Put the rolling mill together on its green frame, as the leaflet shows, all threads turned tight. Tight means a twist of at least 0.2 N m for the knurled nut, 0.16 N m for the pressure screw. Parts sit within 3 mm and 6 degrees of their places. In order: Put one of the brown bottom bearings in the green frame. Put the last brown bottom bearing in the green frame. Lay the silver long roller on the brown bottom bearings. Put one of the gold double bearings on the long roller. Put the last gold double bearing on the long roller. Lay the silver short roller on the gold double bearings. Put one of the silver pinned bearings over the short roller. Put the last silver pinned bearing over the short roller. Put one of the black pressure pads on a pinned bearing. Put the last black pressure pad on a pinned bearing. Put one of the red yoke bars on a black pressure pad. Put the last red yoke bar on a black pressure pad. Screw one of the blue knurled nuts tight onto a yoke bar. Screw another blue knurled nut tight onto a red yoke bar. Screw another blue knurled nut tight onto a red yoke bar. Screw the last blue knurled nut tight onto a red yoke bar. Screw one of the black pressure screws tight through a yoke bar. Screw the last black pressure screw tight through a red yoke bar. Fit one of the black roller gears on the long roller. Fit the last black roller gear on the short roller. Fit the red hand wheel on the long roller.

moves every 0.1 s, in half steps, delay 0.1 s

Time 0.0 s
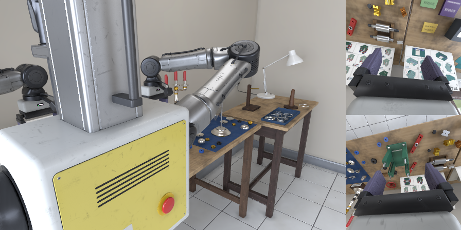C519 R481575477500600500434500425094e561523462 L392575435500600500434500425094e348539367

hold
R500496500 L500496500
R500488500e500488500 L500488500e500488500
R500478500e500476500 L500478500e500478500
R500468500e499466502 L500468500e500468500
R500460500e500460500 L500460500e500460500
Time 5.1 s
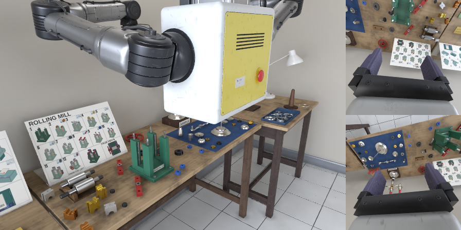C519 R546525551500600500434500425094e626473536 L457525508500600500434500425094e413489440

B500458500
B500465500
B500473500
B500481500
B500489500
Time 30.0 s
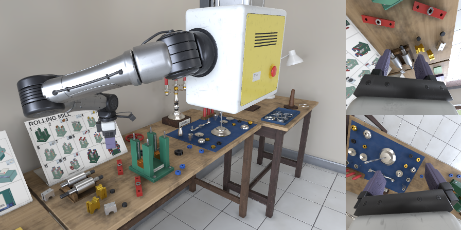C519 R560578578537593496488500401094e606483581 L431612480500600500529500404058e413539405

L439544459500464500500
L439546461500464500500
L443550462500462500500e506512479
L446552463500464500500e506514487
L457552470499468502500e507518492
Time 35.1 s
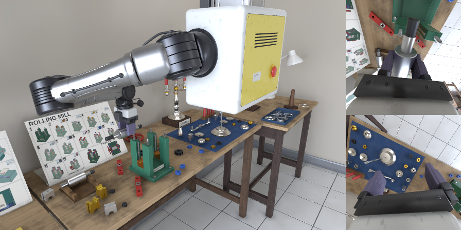C519 R560578578537593496488500401094e606483581 L452600492500600500575500434042e414541417

L588494554e576636559
L583512550e583618557
L558532536e563576540
L531544522e536540519
L508540507e516518503
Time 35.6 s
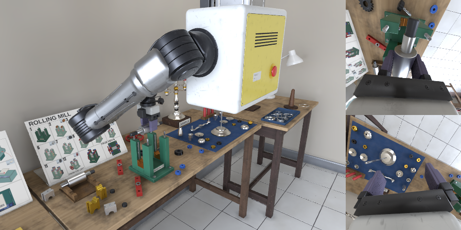C519 R561578578538593496488500401094e605483581 L472603504501600500575500434042e432569433

L501526502e505508497
L498510501e501502498
L498500501e498500499
Le498496501
hold
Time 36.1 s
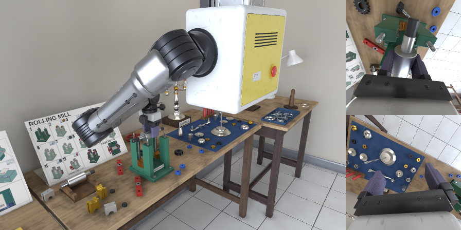C519 R561578578537593496488500401094e606483581 L473611505501600501575500434042e435572433

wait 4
L498492501
hold
hold
L498492499
hold
L498494499
L499504502
L498514501499500502500
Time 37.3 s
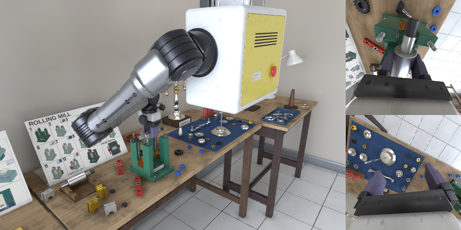C519 R561578578537593496488500401094e606483581 L473611504501600501575500434042e434572432

L500518500
L498516499
L498508501
hold
hold
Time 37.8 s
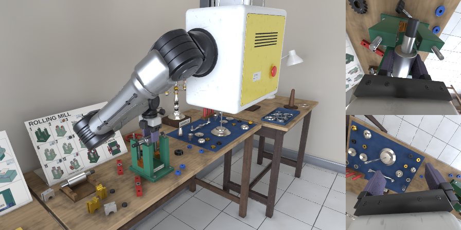C519 R561578578537593496488500401094e606483581 L473617504500600500575500434042e436574431

L500490500
L500496500
L499518502
L499542502e509512497
L500554500e517522493
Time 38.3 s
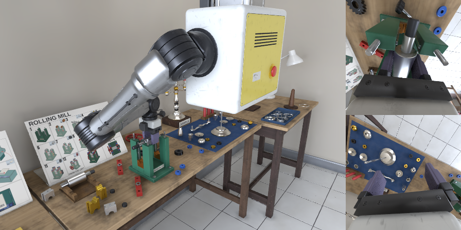C519 R560578578537593496488500401094e606483581 L473620505500600500575500433042e436575431

L498556499e529536486
L498552499
L500544500e528528490
L498532501e528524492
L500520500e521518494
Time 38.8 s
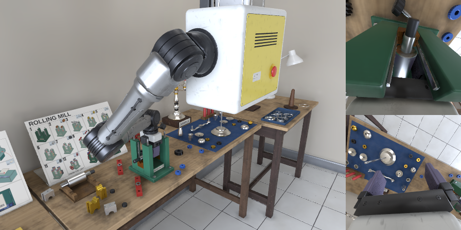C519 R561578578537593496488500401094e606483581 L473635504500600500575500433042e443583428

L500504500e509508498
Le502502501
L498494499
hold
L498502499500500500510
L498502499500500500508
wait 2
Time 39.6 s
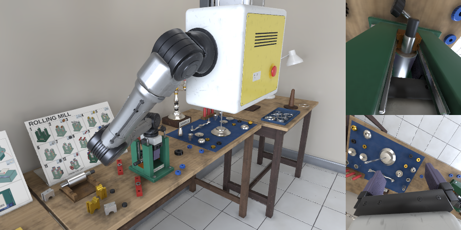C519 R560578578537593496488500401094e605483581 L473639505500600501575500434042e447586427

hold
L500500500
hold
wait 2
L500466500
L500430500e479482506
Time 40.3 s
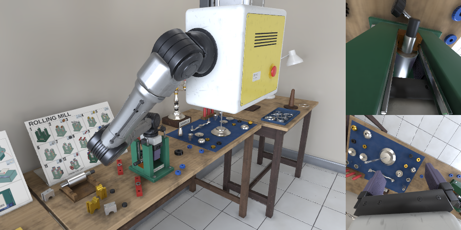C519 R560578578537593496488500401094e606483581 L473639505500600501575500434050e447586427

L498414501e474476511
L500412500e477476514
L502418499e481478515
L499426498498502499500
L490434493498516499500
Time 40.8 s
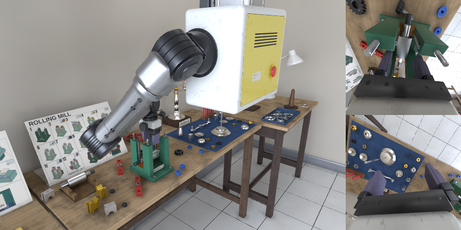C519 R560578578537593496488500401094e606483581 L473617504500600501575501434050e441580430

L481442482500530500497
L468458467500536500500
L457474456498538499500
L452488450498538499500
L449498449500538500500e463466436
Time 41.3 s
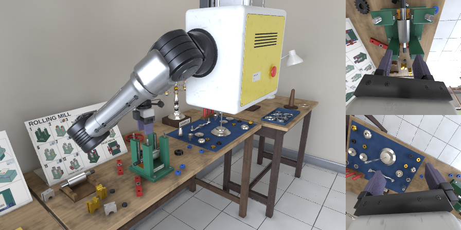C519 R560578578537593496488500401094e606483580 L468604499500600501558500419050e432573425

L449506449500538500497e468466434
L451512449500538500496e475470436
L452518450500538500500e480472435
L452520450500538500500
L452522452500538500500
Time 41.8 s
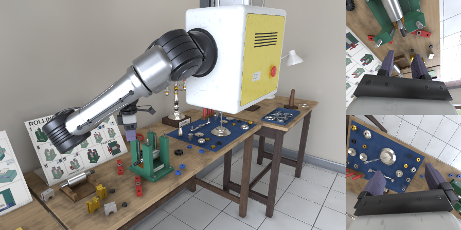C519 R560578578537593496488500401094e606483581 L453606484500600500521500402043e424564407

L452524452500538500497
L454528453500538500500
L456532453500538500500
L457534456500538500500
L457538456499538502500
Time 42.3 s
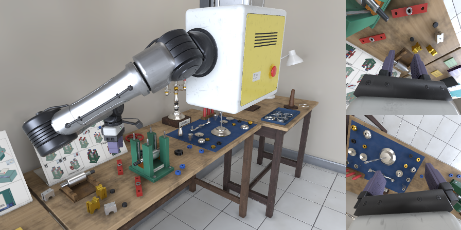C519 R560578578537593495488500401094e606483581 L440613471500600501485501401040e422558391

L458540458499536502500
L462544461500538500500
L465550464500538500500
L470554468500538500500
L478558477500536500500e501500496
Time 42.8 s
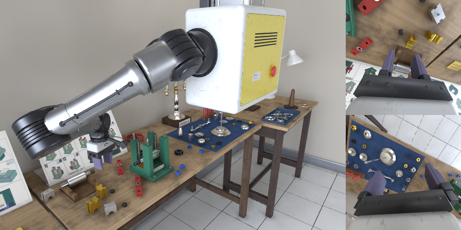C519 R560578578537593496488500401094e606483581 L429625460500600500451500413040e423555381

L485558487500532500500
L493546496500520500500
L501534498
L500518500
L500506500
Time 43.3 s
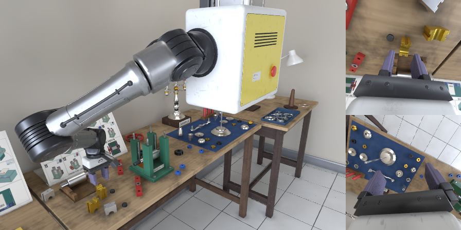C519 R560578578537593496488500401094e606483581 L425638456501600500432500426040e424557382

L500500500
hold
hold
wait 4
L501514496
L502528492499502502500
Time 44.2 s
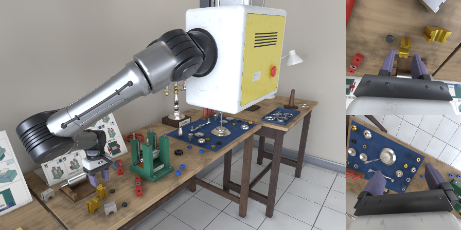C519 R560578578537593496488500401094e606483581 L425639456500600500433500426040e425557382

L504532493
L501528498
L500516500
hold
L501500498
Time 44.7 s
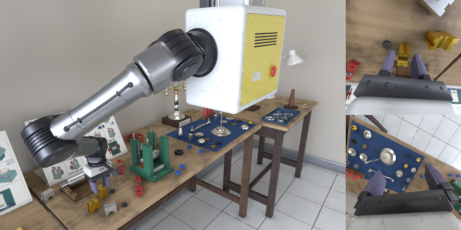C519 R560578578537593496488500401094e606483581 L426646455500600500432500427040e426561383

L500500500500500500460
L500500500
hold
hold
hold
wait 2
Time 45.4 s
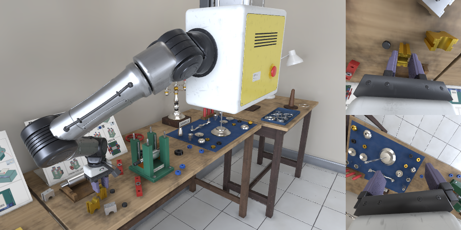C519 R560578578537593496488500401094e606483581 L426646455500600500432500427024e426560383

hold
hold
hold
L501480502
L505460506
L515438519
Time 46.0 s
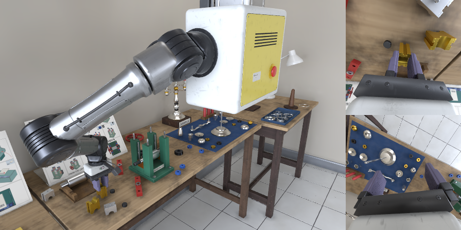C519 R560578578537593496488500401094e606483581 L426645455500600500432500427024e426560383

L530424532
L542418546500498500500
L548424550
L549428552e485494542
L549430552e487494550
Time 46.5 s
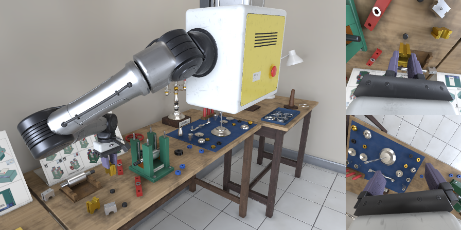C519 R560578578537593496488500401094e606483581 L436623465499600500433499426024e423557386

L552430555e490500555
L554434556e492502562
L556436557501498498500
L555438559
L557442559
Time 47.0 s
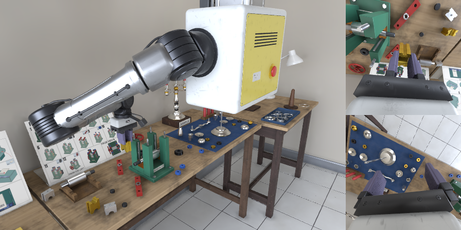C519 R560578578537593496488500401094e605483581 L451605480500600500433500425024e420557403

L557450559
L548478548500500500500
L532506533
L516522515
L505524504
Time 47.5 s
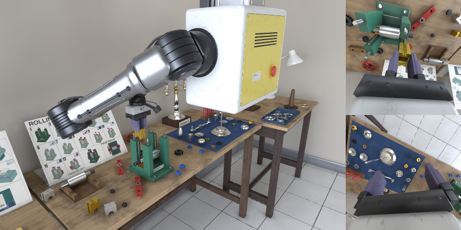C519 R560578578537593496488500401094e605483581 L463599493500600500433500425024e423559421

L498514499
L498504499
hold
L500500500
hold
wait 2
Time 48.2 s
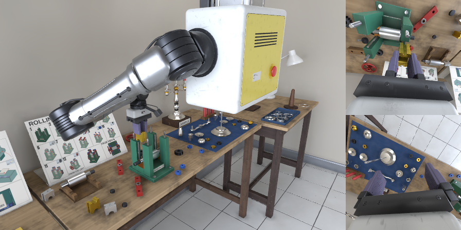C519 R560578578537593496488500401094e606483581 L463602493500600500433500425024e424561421

L498508499
L498520499500498500500
L500524500
L502522501
L499522502
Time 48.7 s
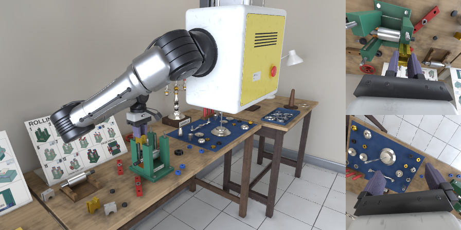C519 R560578578537593496488500401094e606483581 L463607493500600500434500425024e425563421

L500524500
L500524500e502504501
L500522500
L498520499
L500520500
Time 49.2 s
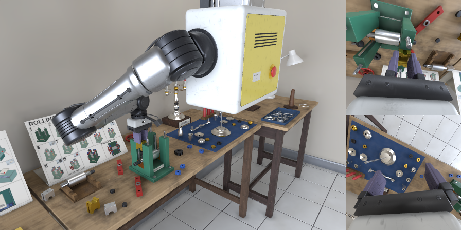C519 R560578578537593496488500401094e606483581 L463613493500600500434500425024e426565420

L500512500
hold
hold
L500516500
L500532500
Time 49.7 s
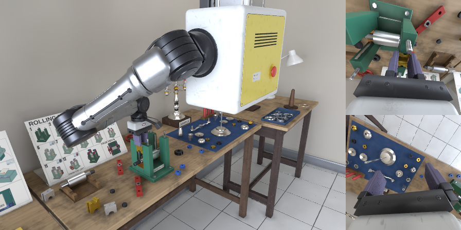C519 R560578578537593496488500401094e606483581 L463616493500600500434500425024e426566420

L500534500
L500526500
L500514500
hold
hold
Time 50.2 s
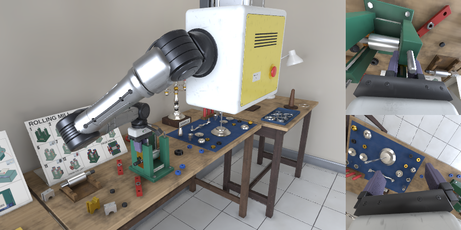C519 R560578578537593496488500401094e606483581 L463623493500600500434500425024e428569419

L500500500500500500510
L500500500500500500509
hold
hold
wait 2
L500468500
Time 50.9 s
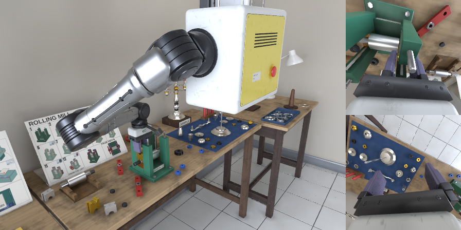C519 R560578578537593496488500401094e606483581 L463623493500600500434500425033e428569419

L500436500500502500500
L496430499500508500500
L494440492500514500500e479466500
L483454474500524500500
L470466455500534500503
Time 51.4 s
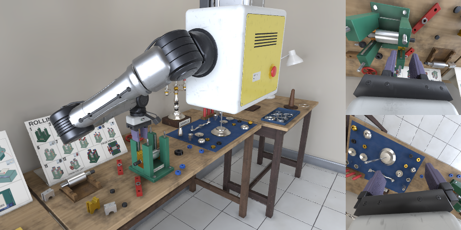C519 R560578578537593496488500401094e606483581 L462610492500600500430500429033e425563420

L463482443498536499500
L460498440498536499500
L460510440500536500500
L460516440500538500500
L460520440500538500500
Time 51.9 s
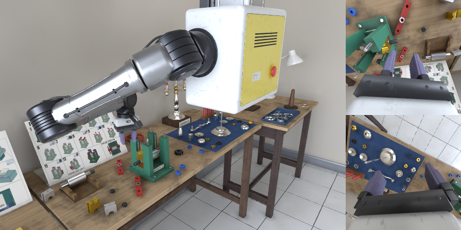C519 R560578578537593495488500401094e606483581 L451607476500600500409500459036e419554403

L459524442500536500503
L461526442500536500500
L463528443500536500500e503474442
L463530443500536500500e504472447
L460530444500536500500
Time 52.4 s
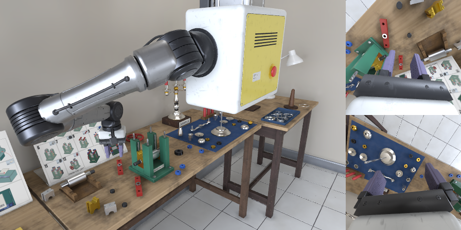C519 R560578578537593495488500401094e606483581 L441614460500600500400500493039e419548385

L462532445500538500500
L464536445499538502500
L464538447499536502500
L466540448500536500500
L465542450500536500500
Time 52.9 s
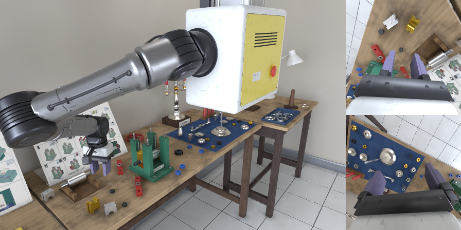C519 R560578578537593496488500401094e606483581 L431623445500600500404500528039e422543372

L468546453500536500500
L476548463500534500500
L483548474500528500500
L491542487500516500500
L497532495
